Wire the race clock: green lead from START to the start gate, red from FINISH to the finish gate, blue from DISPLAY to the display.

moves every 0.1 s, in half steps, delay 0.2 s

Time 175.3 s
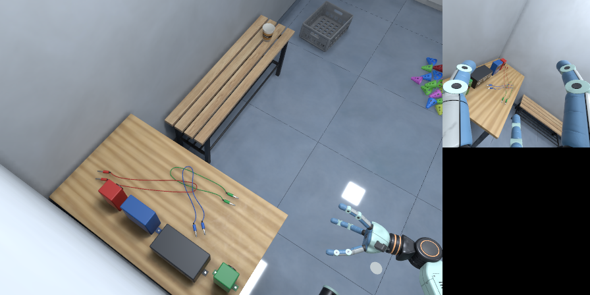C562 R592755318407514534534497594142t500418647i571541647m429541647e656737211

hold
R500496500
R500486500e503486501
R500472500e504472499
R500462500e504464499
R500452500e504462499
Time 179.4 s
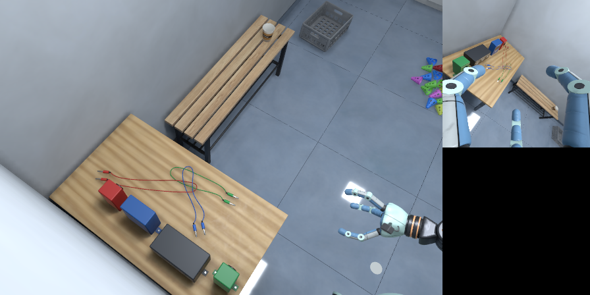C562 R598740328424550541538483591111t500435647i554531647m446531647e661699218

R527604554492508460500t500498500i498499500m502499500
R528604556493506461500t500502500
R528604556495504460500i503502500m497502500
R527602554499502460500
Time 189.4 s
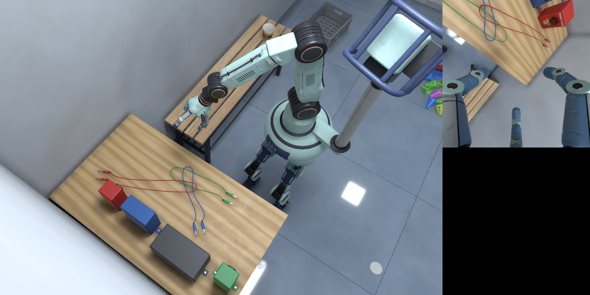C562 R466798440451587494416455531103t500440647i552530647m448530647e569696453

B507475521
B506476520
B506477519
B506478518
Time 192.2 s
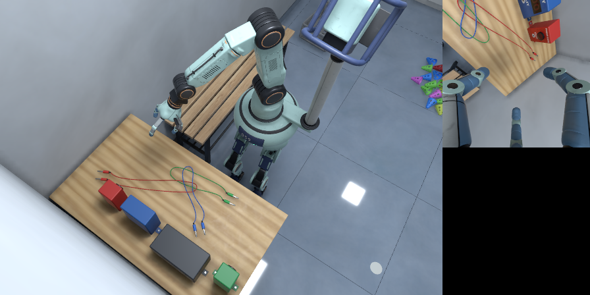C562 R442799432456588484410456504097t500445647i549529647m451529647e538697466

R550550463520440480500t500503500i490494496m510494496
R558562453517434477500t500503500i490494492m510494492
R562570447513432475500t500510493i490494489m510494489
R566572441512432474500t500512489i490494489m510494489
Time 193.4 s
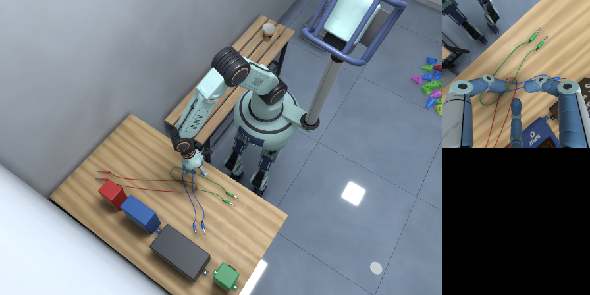C562 R484845398530595492489496401030t500475633i519511633m481511633e507718436

R549572453477440473500t500501500i501501500m499501500
R535560464475450477500
R525550476480466483500
R517538486488480489500
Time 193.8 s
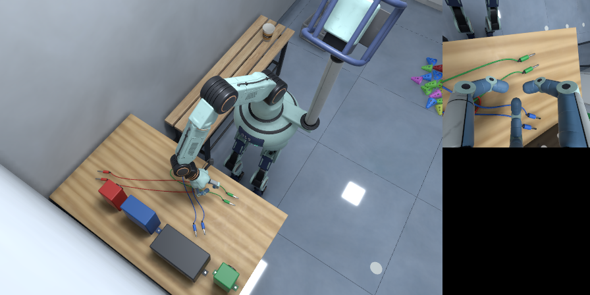C562 R496861387551586498531479407028t500478633i519511632m481511632e499736423

R508520493493490495500
hold
R500500500
hold
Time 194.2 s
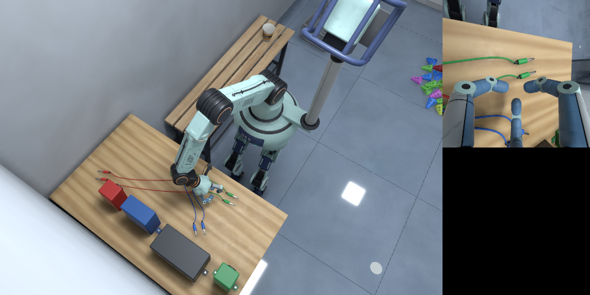C562 R498866385556583498539472412028t500478633i519511632m481511632e497742420

hold
hold
R517512496502502499500
R533524490
R542530488500502500500
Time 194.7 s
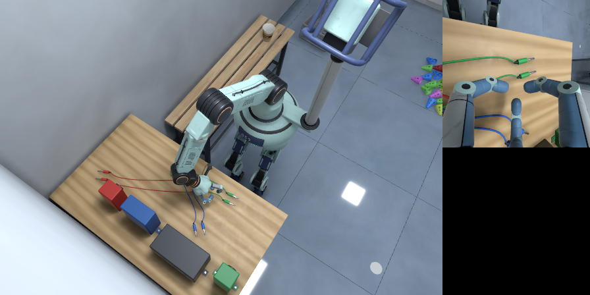C562 R500867385556583498538472412028t500478633i519511632m481511632e497742419

R542528488
R541528489500504500500
R538528489
R526528491
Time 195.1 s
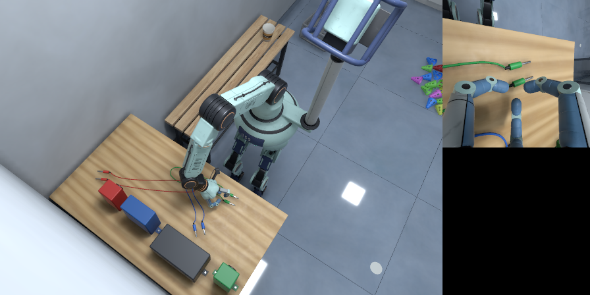C562 R509874382556583497536472411028t500478633i519511632m481511632e500745415

R515526493
R506522498
R500514500498502501500
R499506498498516501500
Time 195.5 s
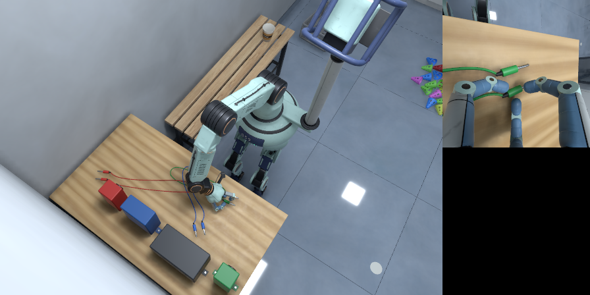C562 R513879381556583497536472411028t500478633i519511632m481511632e501749411

R499502498500528500500
R500500500500534500500
R499502498500532500500
R500504500500520500500
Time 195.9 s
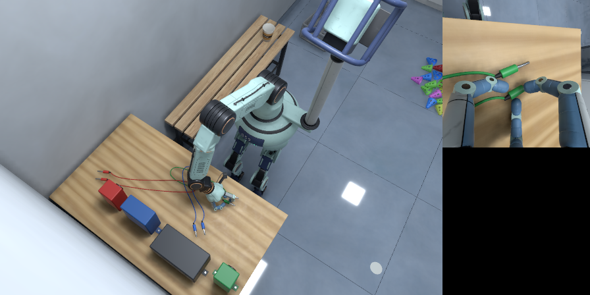C562 R513880380554583487520472406028t500478633i519511632m481511632e499748413

R500504500
hold
hold
Rm500499500
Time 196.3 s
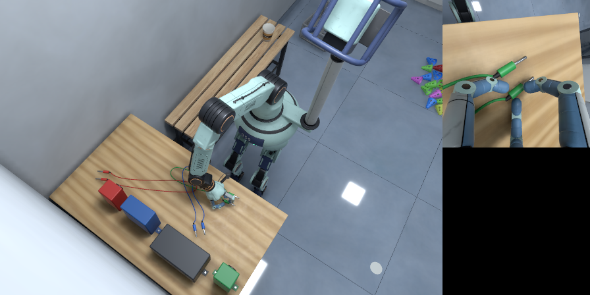C562 R513880380553583482511473404028t500478632i519511632m481511632e499747414

R502506499t500505500i496497500m504497500
R502510499
Rm504497500
R502510499t500503501i496498500m504497500
R503512497t500503501i496498500m503497500
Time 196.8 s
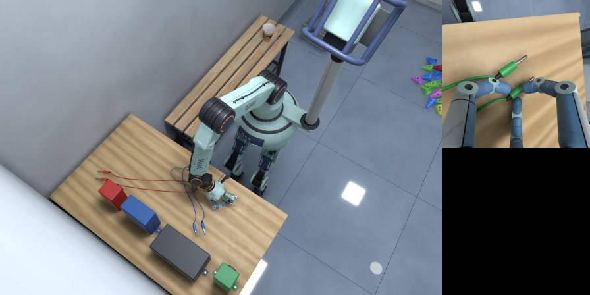C562 R513881380552583483511473404020t500483632i516509632m485510632e499747414

Rt500503501i496498500m503497500
R503512497t500499500i499500500m499499500
Rt500501499i496498498m503497498
Rt500502498i495497497m504497497
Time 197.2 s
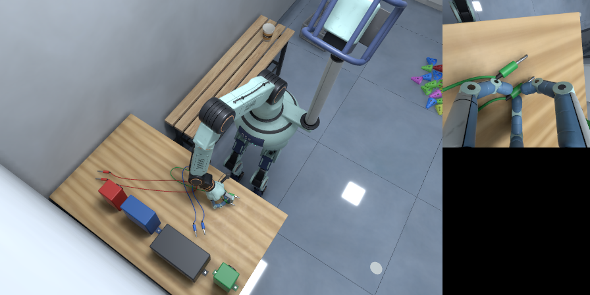C562 R513881380552583482511473404015t500485632i514508633m488508633e499747414

Rm503497498
R502506499
R502492499i497498499
R502478499
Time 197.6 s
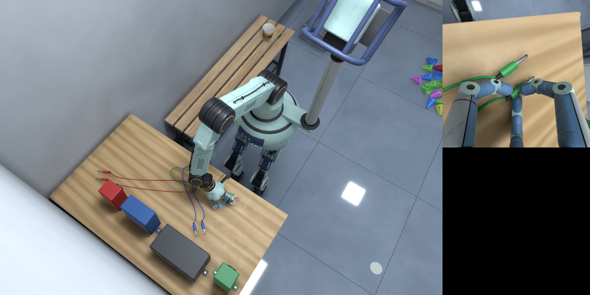C562 R513881380552583482511473404014t500485631i512507631m488508632e499747414

R502464499t500503499i498499499m504496497
R500458500i497499499m505496496
R500456500t500504498i497498499m506495496
R500466500t500505498i497498499
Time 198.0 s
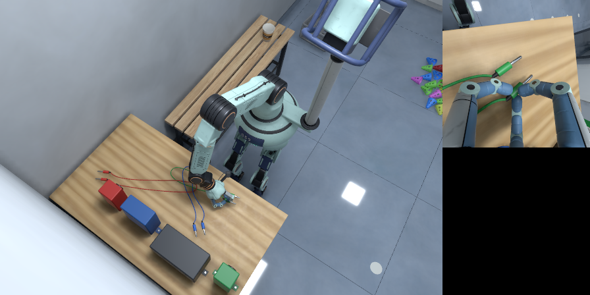C562 R513874380553583482511472405011t500485632i510506630m488508632e501742416

R500484500
Rm506494495
hold
hold
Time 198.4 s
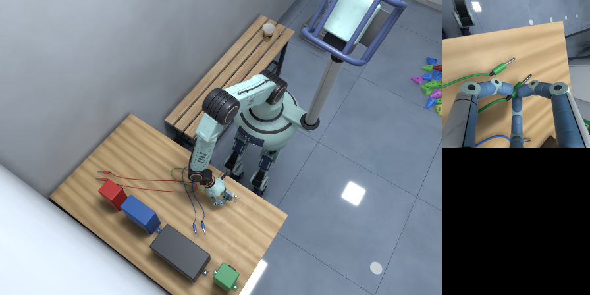C562 R513869380553583482511472405010t500486632i508505629m488508633e502738418

R503492497508508506500i499500500
R503484495517518514500
R505482490522528523500
R505484488525536529500t500505497m507493494
R503486482522542529500
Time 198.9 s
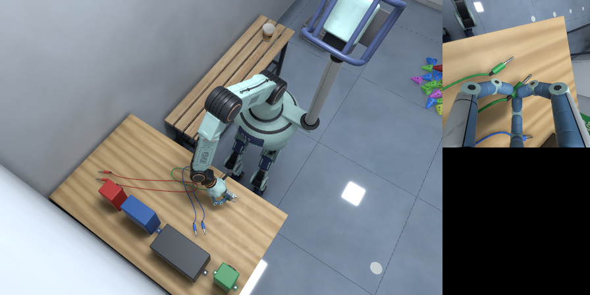C562 R513867379545588484504481402010t500486632i508505629m488508633e508733418

R503490476516546528500t500506496i498500500m508492493
R503492473508548528500i498499500m509491492
R504494471501550526500t500507495i497499499m509491491
R501498467494552521500t500506496i498499500m508491492
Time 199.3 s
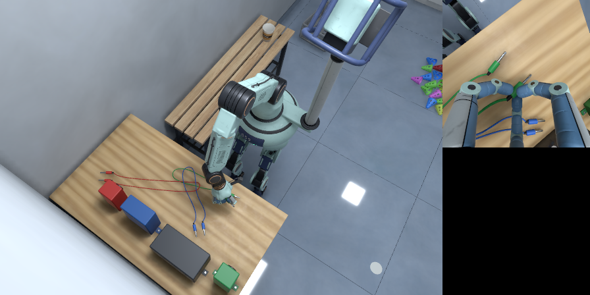C562 R513865375520597486475491404010t500486632i508505629m488508633e519726417

R499500464490552516500t500507495i497499499m509491491
R497502463485552513500t500506496i499500500m508491492
R496504464484550511500t500507495i498499500m509490491
R494506468484546509500
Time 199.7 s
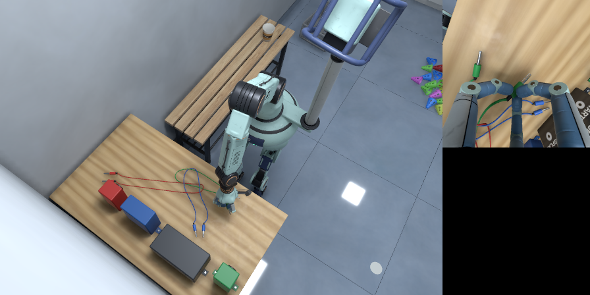C562 R512864367499597477441480421009t500486632i508505629m488508633e526725415

R495506467481542506500
R496508464477540504500i498500500
R493510461473544502500i499500500
R489512459470548499500i498500500
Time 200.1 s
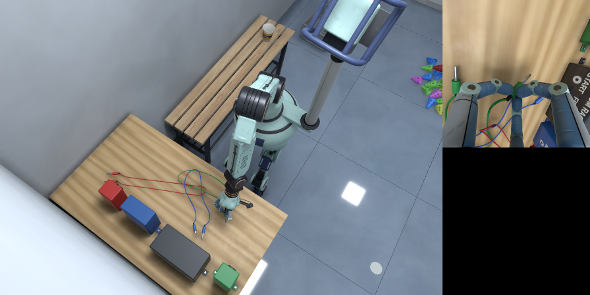C562 R511865359484593466420468449009t500486632i508505629m488508633e529728410

R486512459466548495500
R486514462465544490500
R484516466467540489500i499500501
R484514469471532491500
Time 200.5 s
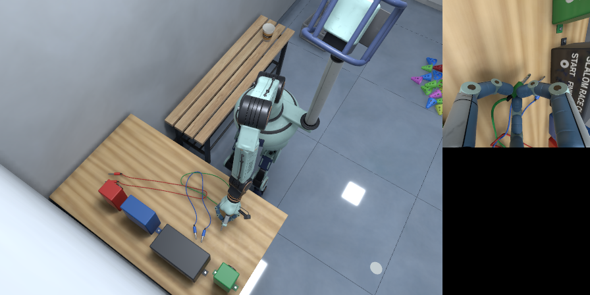C562 R508868350473584453408464488009t500486632i508505629m488508633e530734405

R484514472479520494500
R485512476487510498500t500506496i501501502m507491492
R490508485t500505496i502502503m506492493
hold
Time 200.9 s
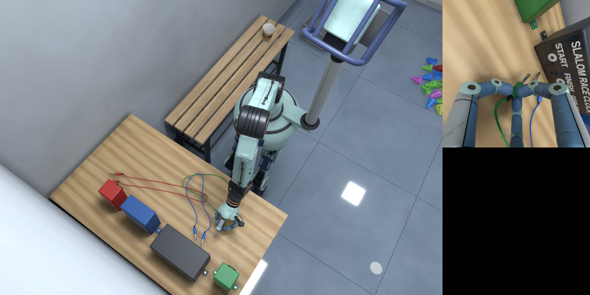C562 R505871342468577444405470513009t500486632i508505630m488508633e529740401

R500500500500500500500m507491492
hold
hold
Ri499500500
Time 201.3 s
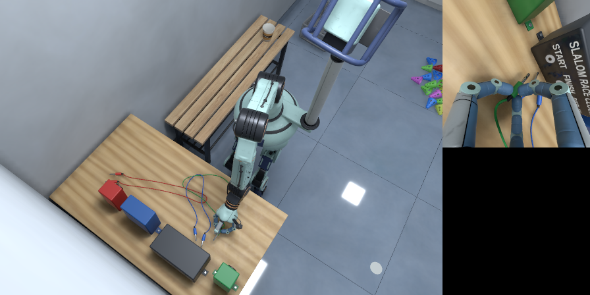C562 R504871341468576443406470514011t500485632i510506632m488508633e528741401

hold
hold
R482496479497502503500
R466494458495504507500
R460494450495504510500
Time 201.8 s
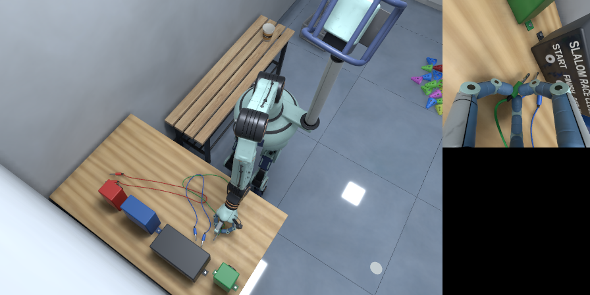C562 R504871341467576443406470515011t500485632i510506632m488508632e528741401

R461494452495502507500i498499499
R472494464495500504500i498499498
R483498477t500505497i499499499m507492493
R489500484i499499499
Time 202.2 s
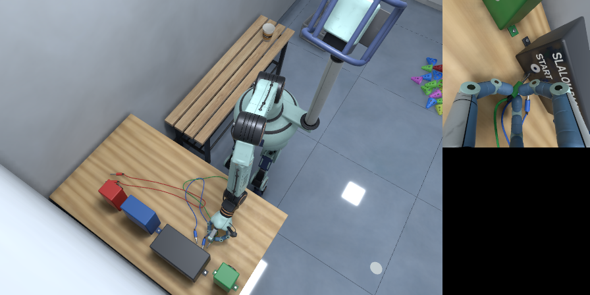C562 R495869330462572441408466518011t500485632i510506632m488508632e526745399

R491500487
hold
hold
hold
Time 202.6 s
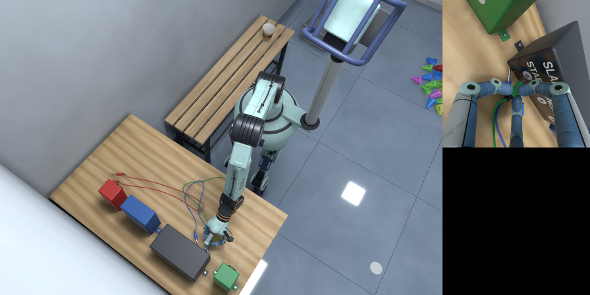C562 R493869327462571441408466518011t500485632i510506631m488508632e525746399

Rt500504498i501500500m505493495
R500500497t500503499m504494496
R498500494i499499498m504495496
R496498493502500499500
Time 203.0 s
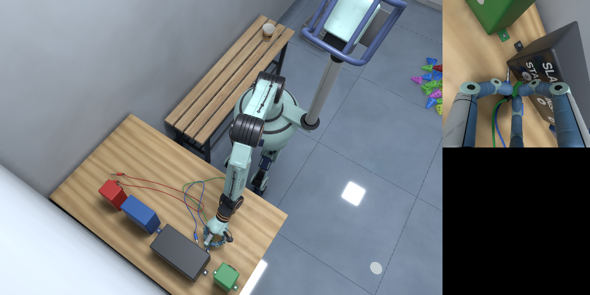C562 R493869327462571441408466518011t500485632i510506631m488508632e525746399

R493498492
R493498492t500504497i498499499m506495495
Rt500505497i498499499m507495495
Ri497498498m508494494
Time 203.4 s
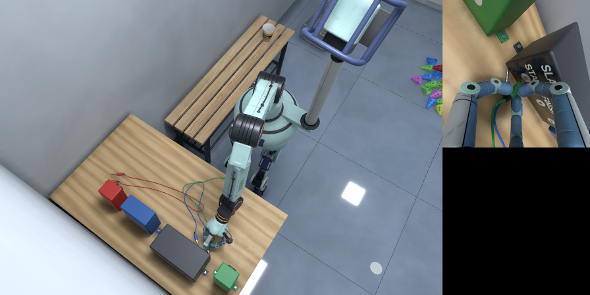C562 R492869326462572441408466518011t500485632i509505630m487507632e525747399

Rt500506497i497498498
Rt500507496i497498498m509493493
R497500497502500499500t500510494i494497496m513491490
R500500497505500496500t500510493i494497496m513491489
R499500496505500496500
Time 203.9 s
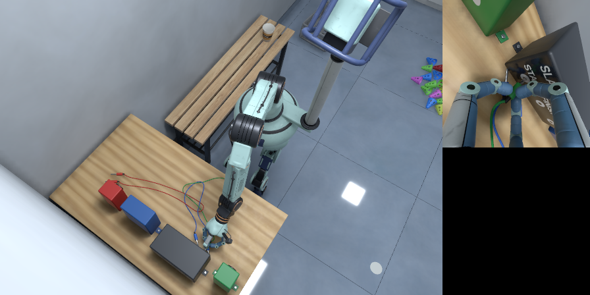C562 R492869325463572442408466517009t500485632i507503628m487507632e525747399

R496500493503500497500t500510493m514490488
R492500491497500503500i496498499
R492500491489500509500i498499501
R493500492487500509500
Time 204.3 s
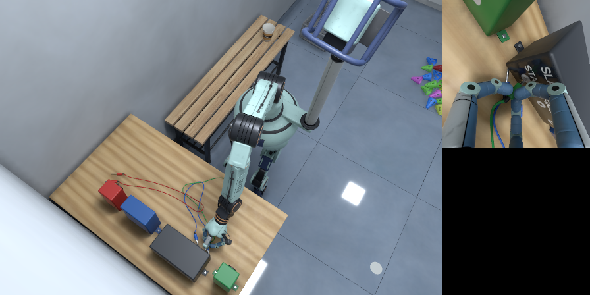C562 R492870325464574444407467517007t500485632i504502625m487507632e525747399

hold
R497498497t500511492
hold
Ri499500502m515491487
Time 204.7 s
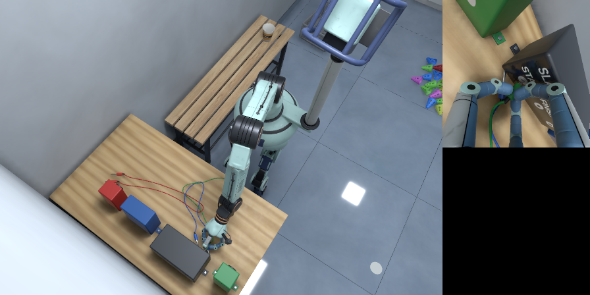C562 R491869324461569439408465519007t500485632i504502626m487507632e525748398

R499500498495500504500t500506496i500500501m508495494
R499500498491500508500t500499500i499500500m501500500
R503500503484500511500t500498500i502501500m498501500
R506502510479502515500t500497500m497501500
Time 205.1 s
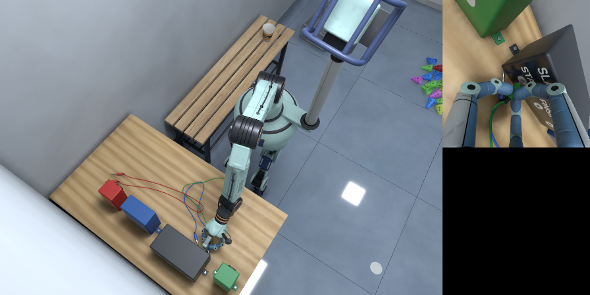C562 R491869324460567437409463519007t500485632i504502626m487507632e525749397

R510508515477502517500
R511508516476502518500
R513508518476500518500i503502501m501500500
R513506518476500518500t500501500i505503504m501500500
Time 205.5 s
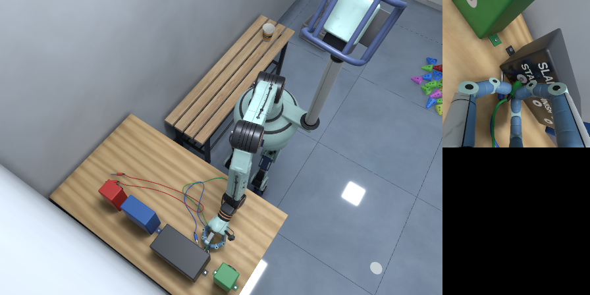C562 R492870326453552429413458526012t500482633i506503626m485508633e526755394

R510504515480500514500i506504505
Ri506503505
R501500502497500503500i504503503m500501500
hold
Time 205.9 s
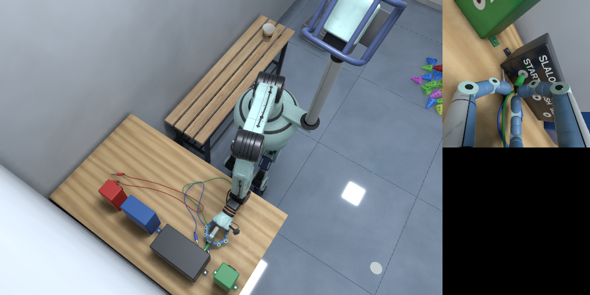C562 R494870329448535422418453533015t500483633i511506630m485508632e527763391

Rt500506500i497498501m504498500
Ri497498501
Ri496498500m504497500
Rt500505500i496498500m504497500
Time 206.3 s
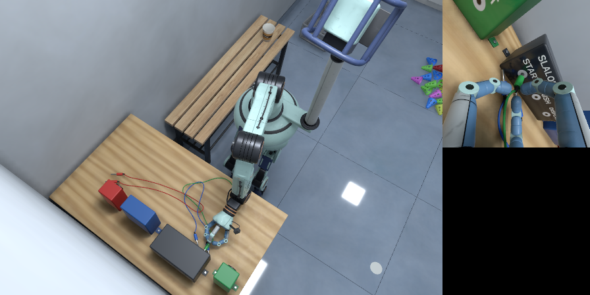C562 R495870329448534422418453533014t500485633i513507632m487508633e527763391

Rt500505500i496498500m504498500
R497500500t500503500i496497500m505498500
R497500500t500499499i496497500m505498500
Ri496497500m503499500
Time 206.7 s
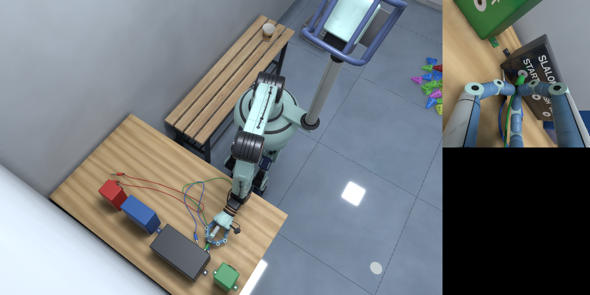C562 R495870329448535422418453533004t500490633i508505633m491505633e527763391

Rt500506497i495497496m505497496
hold
R496500495t500507497
R493500492t500506497i495498496m506496495
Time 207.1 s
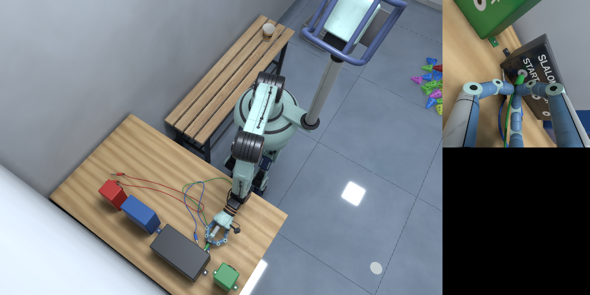C562 R495870329448534422418453533002t500489633i507503633m492504634e527763391

R490500485i494497496
R486500480t500507496m507495494
R483500477i493497496m508495494
R482502473t500504498i496499499m505497497
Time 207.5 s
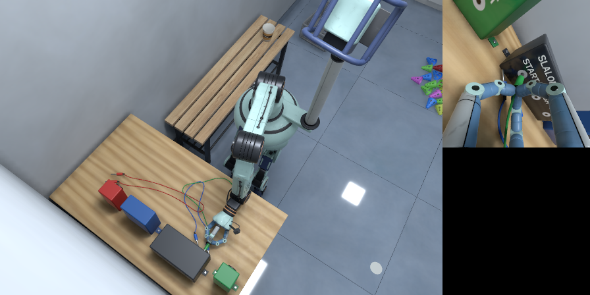C562 R494870328448535422418453533001t500490632i506503631m492505633e527763391

R482502473
R486502480
R486502483t500505499i496498499m506496497
Rt500505498i496498498m507496496
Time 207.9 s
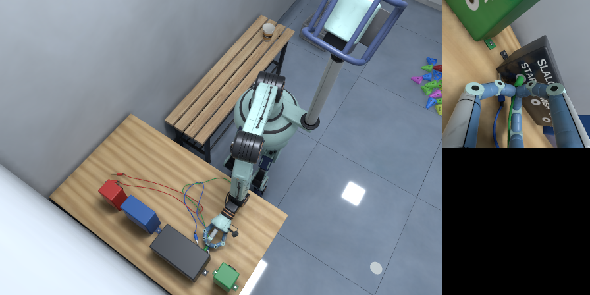C562 R492870326448535422418453533001t500490631i506503630m492505632e526764391

R490502488t500506498i495497498m508495495
R495502494
R498502501t500507498i494496497m509494494
R502502506t500507497i493496496m510494493
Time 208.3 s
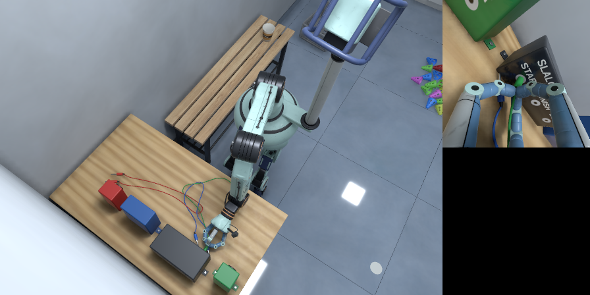C562 R492870325448535422418453533001t500490631i506503630m492505632e526764391

R502502506t500508496i492495494
Ri491495493m511493491
Rt500508495i491494493
Rt500509494i490494492m512492490
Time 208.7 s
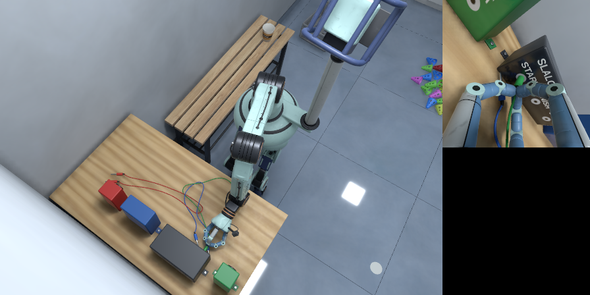C562 R493870326448534422418453533000t500491632i506504631m493505633e527764391

Ri489493491m513492489
Rt500507494i491494492m511493490
Rt500501498i498499497m503497495
Rt500493500i507504500m495502498
Rt500491500i510505501m492504499
R500500503t500491501i510506502m491505500
Rt500495501i506503502m494503501
Rt500499501m498501501
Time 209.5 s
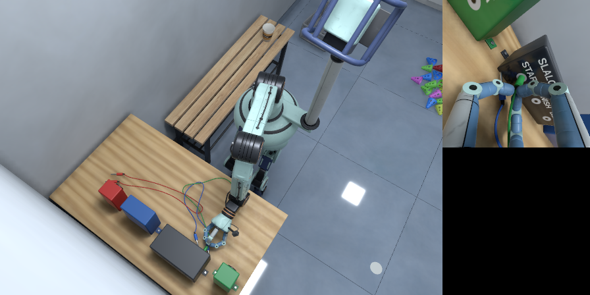C562 R493870327448534422418453533013t500484632i512507631m488507632e527764391

hold
Rt500499500i502501500m499501500
R501500504
R505498509t500497500i503502500m497502500
R509494513t500497500
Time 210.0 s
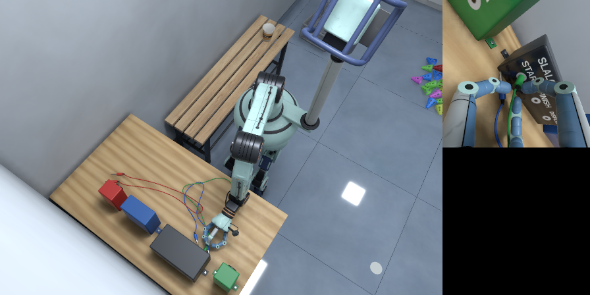C562 R493870327448534422418453533022t500481633i516509633m484510632e527763391

R513490518502498499500
R514486522506492498500m499500500
R514480535513484497500
R517478551520474496500
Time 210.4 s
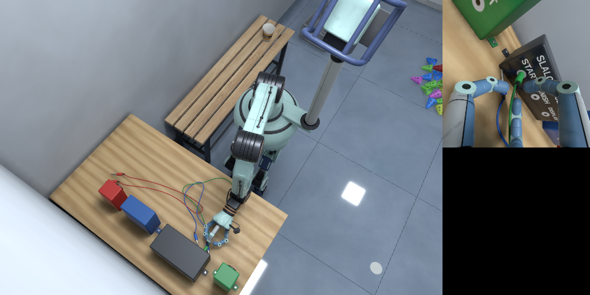C562 R495868330450536421417453532028t500478633i519511633m481511633e527760393

R523478570526466494500
R530480590529460491500
R533484603530458492500
R534488610530458492500
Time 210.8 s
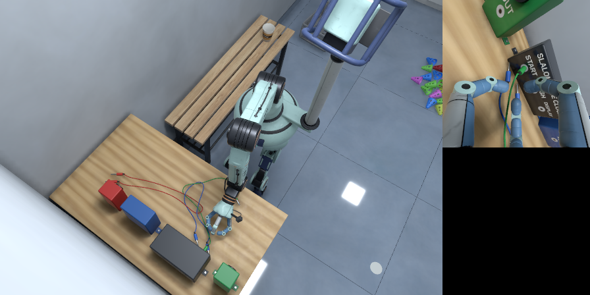C562 R500864343467550420412453506028t500478633i519511633m481511633e519745402

R531496610529460491500
R532502612528460492500
R531508610526458494500
R531514607527454495500
